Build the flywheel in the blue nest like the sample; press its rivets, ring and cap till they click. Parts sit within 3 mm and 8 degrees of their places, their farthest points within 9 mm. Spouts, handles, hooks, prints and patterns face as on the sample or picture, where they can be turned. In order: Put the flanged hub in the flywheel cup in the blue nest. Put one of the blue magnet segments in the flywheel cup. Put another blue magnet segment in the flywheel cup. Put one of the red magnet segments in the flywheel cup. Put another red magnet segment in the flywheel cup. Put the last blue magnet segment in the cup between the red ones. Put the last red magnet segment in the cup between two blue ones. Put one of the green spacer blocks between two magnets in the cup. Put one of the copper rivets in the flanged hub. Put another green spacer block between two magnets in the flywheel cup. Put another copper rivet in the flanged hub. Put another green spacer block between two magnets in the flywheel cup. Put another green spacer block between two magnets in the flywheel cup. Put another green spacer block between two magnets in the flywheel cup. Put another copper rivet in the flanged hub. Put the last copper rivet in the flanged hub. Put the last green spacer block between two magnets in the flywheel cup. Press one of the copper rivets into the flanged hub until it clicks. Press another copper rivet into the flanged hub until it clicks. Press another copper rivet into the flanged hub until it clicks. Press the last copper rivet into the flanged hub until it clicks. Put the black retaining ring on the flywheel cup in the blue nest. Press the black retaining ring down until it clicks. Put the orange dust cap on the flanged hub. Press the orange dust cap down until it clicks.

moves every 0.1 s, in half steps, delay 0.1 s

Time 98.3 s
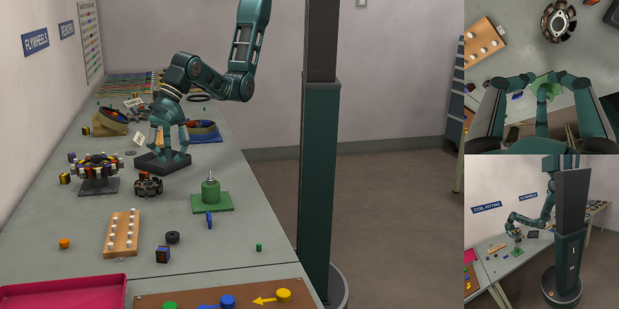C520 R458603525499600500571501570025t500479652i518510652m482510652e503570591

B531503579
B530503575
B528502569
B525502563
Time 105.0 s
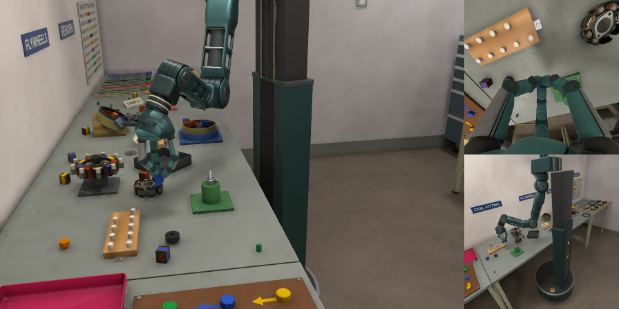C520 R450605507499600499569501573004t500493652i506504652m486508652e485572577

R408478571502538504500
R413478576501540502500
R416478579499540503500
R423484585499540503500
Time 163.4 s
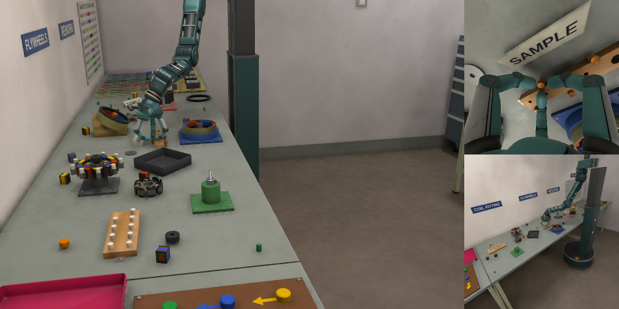C520 R421633654500600500582500557022t500481636i517510637m483510636e450564728

hold
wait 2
Rt500505500i496497500m504497500
hold
Ri495497500m504497500
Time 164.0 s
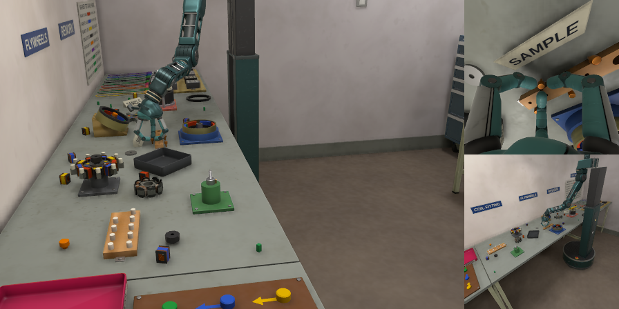C520 R421633654500600500582500557017t500484637i515509637m485509637e450564728

Rt500504500i496497500m504498500
Rt500501499i497498498m503498498
Rt500501500i498499500m502499500
Rt500501499i498499499m502499499
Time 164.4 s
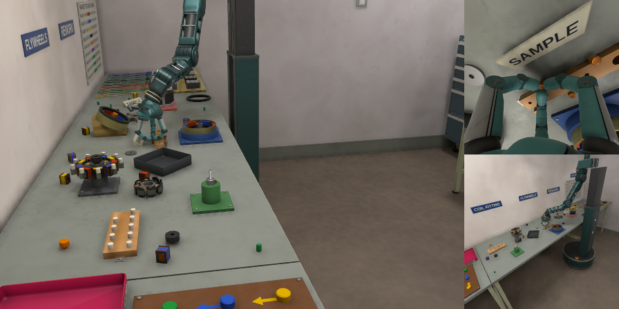C520 R421633654500600500582500557009t500487636i511506636m489506636e450564728

Rt500503498i496498497m504498497
Rm504498497
hold
Rt500503499i496498498m504498498
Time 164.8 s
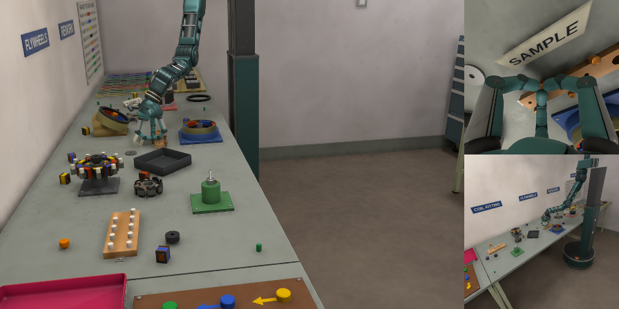C520 R421633654500600500582500557007t500488635i510506635m490506635e450564728

Ri495497498
Ri495497497
R500490500t500504498i494497496m505497496
R500470500m506497496
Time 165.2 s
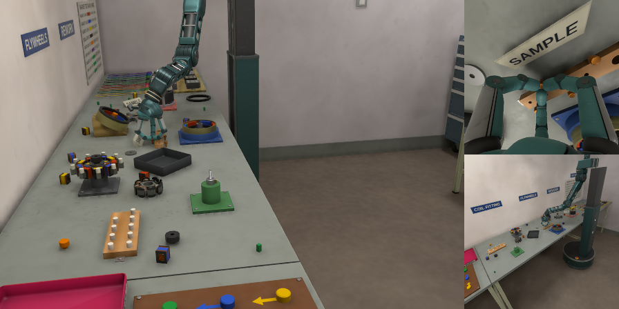C520 R421633654500600500582500557006t500488636i510506636m490506636e450564728

R512446503500496500500t500504497
R535432511498490501500
R560432518499486503500
R578444526497482503500
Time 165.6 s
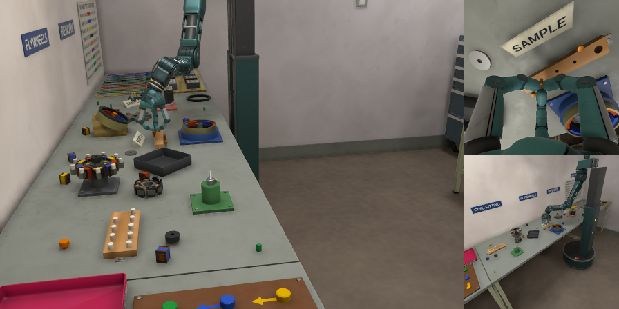C520 R426622655499600499579501561006t500488636i510506636m490506636e452566731

R590462529497478503500
R596480533497476503500
R598492532497476503500
R600498532497476503500
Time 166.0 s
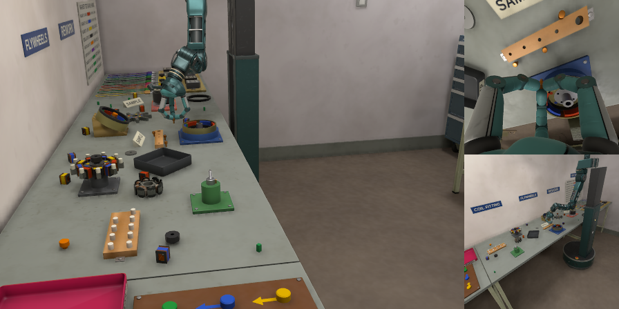C520 R445614661496600496569505572006t500488636i510506636m490506636e459571740

R588504528497480503500
R566512522498486501500
R538514512498492501500
R515508505500496500500
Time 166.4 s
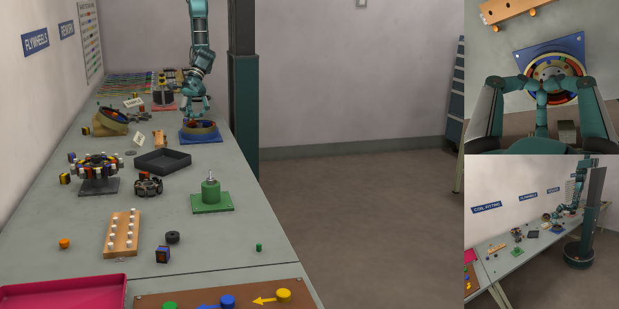C520 R461616667495600493559508580006t500488636i510506636m490506636e464573748

R503502501
hold
hold
hold
R500514500499500498500
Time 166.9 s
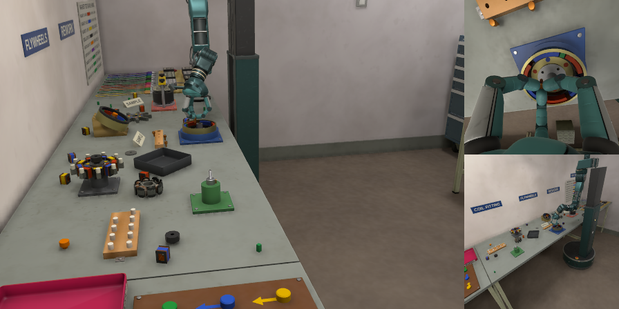C520 R462616667495600493558508581006t500488636i510506636m490506636e465574749

R500526500
R500532500
R500528500
R500522500498500501500
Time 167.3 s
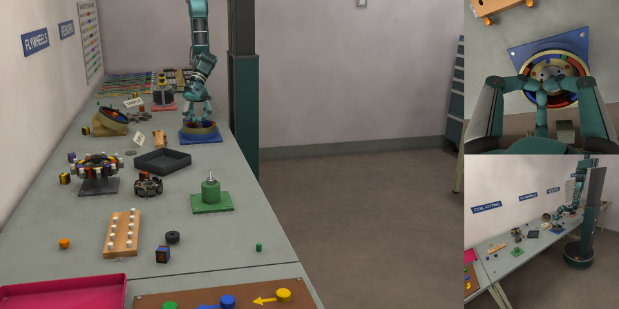C520 R462620667496600493558508581006t500488636i510506636m490506636e464574749

R500514500
R500508500
hold
R500500500
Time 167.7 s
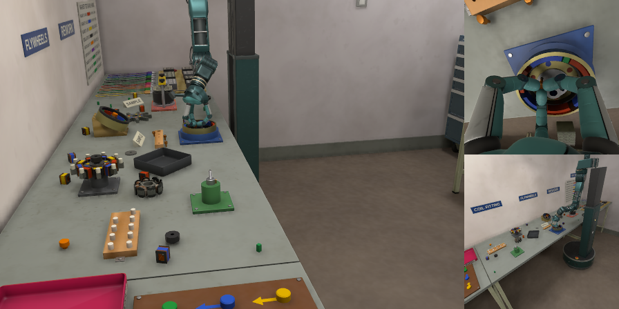C520 R462624667495600492558509581006t500488636i510506636m490506636e464574750

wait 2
R501500502
R501502502503502501500
R501506502
R500510500500500500500
hold
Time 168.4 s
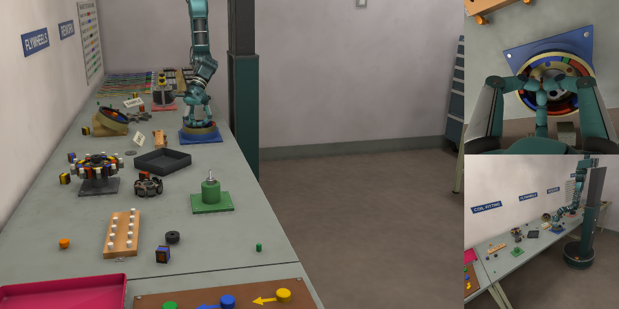C520 R462624667495600493559508581006t500488636i510506636m490506636e465574750

hold
hold
Rt500502499i497498498m503498498
Rt500500501i499500500m501500500
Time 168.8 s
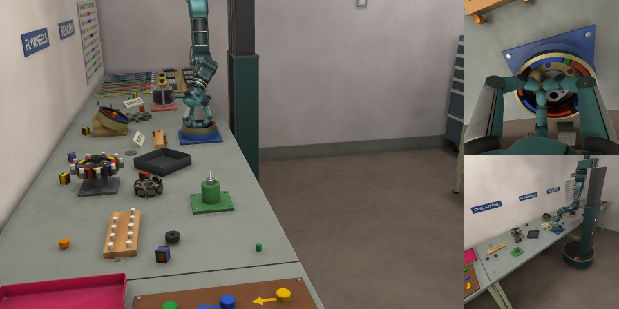C520 R462625667495600493558509581006t500488636i510506636m490506636e464574750

Rt500499500i501501500m499501500
Rt500498500i502501500m498501500
Rt500497499i503502500m497502500
hold
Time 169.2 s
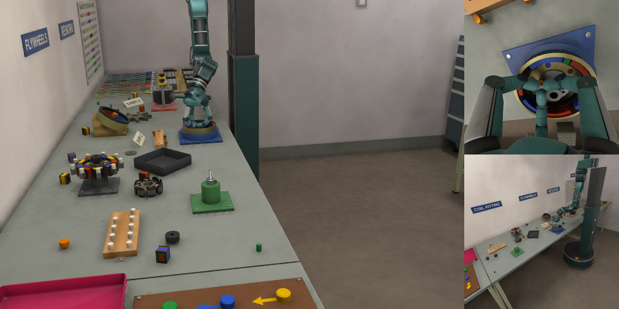C520 R462625667495600493558509581009t500487636i511506636m489506636e464574750

Ri502501500m498501500
Rt500499500i502501500m498501500
hold
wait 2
R494478500500502500500t500497500i504502500m497502500
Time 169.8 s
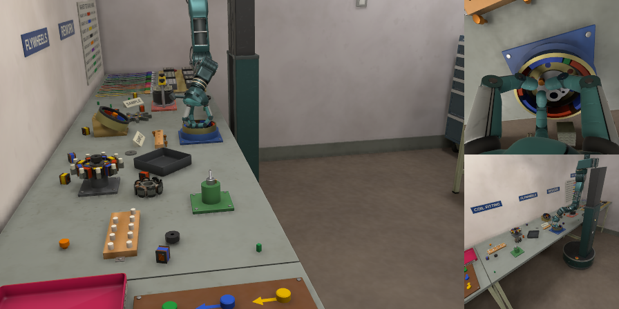C520 R462625667495600493558509581015t500484636i514508636m486508636e464574750

R480458500500506500500t500496500i505503500m495503500
R445450499499516498500t500496501m495503501
R410454499499526498500i501501501m498501501
R390462501501534497500
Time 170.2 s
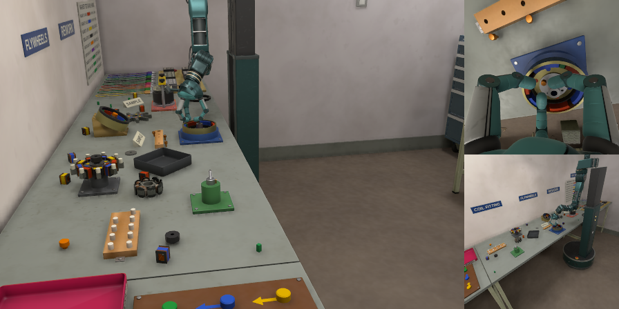C520 R454618667495600493565508576024t500480636i518510636m482511636e463574749

R388468506501534497500m501499500
R387470515499534498500
R389470521499534498500
R390470527499534498500
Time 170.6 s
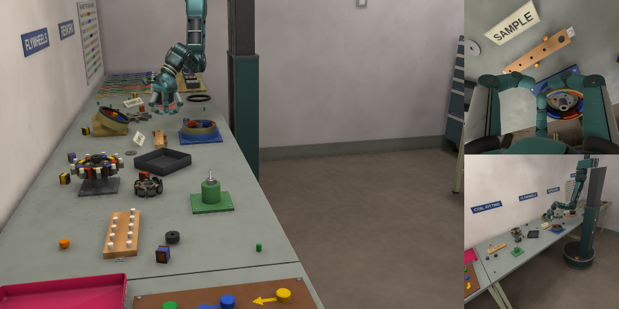C520 R431611669496600494581507558024t500480637i518510637m482510636e458573746

R390470533499534498500
R393472539502534499500
R395474544502534499500
R397478550500534500500
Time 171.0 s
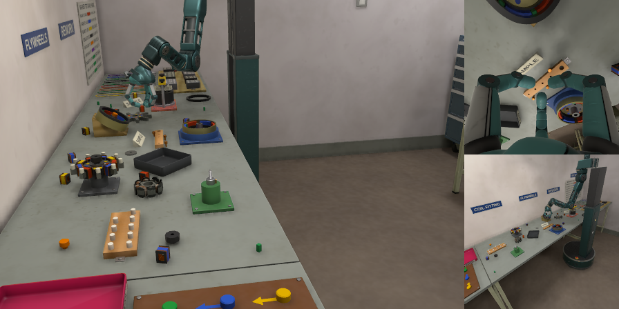C520 R409605676497600495593505536024t500480637i518510637m483510636e450571743

R399486558499534498500
R401494564499534498500
R403498569502534499500
R409500573502534499500
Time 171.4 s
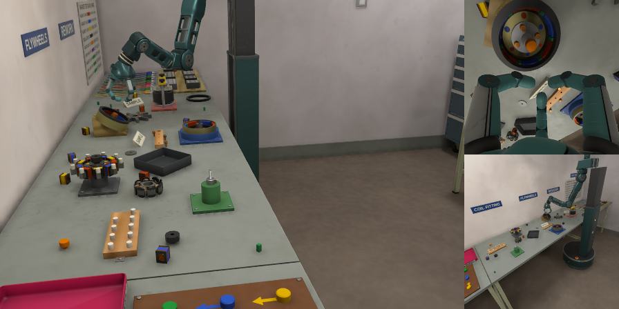C520 R388602688497600495599503513024t500480637i518510637m483510636e442570744

R413500578502534499500
R418500583500534500500
R422500587500534500500
R426502592501532497500
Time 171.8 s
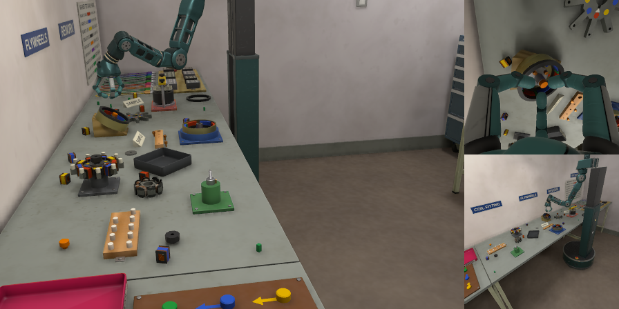C520 R370602705497600496599502488024t500480637i518510637m483510636e435569747

R432504596501532497500
R437512598502532499500
R442516600500534500500
R450520602500534500500
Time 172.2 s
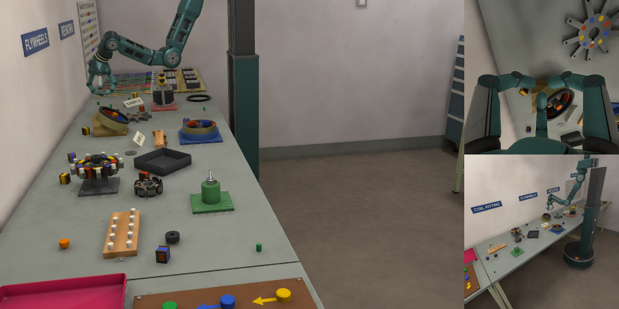C520 R356604725498600497594500465024t500480637i518510637m483510636e428568752

R456520606502532499500
R459522608502532499500
R464522611502532499500
R471520612502532499500
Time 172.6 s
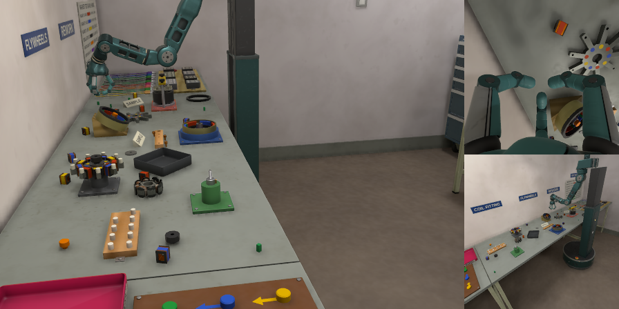C520 R347608747499600497583499444024t500480637i518510637m483510636e423567759

R477520614502532499500
R483520614502532499500
R487520614502530499500
R494520615502530499500
